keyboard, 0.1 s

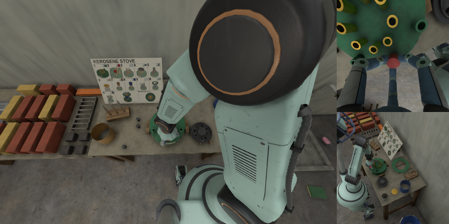R -4 654 186, 0 100 0, 53 0 -85, 26, tips 0 -20 146, 19 11 146, -19 11 145. Base. Head 0 62. Camera 747, 0 89 46, 100 0 0

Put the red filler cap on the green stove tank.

> f2 x15
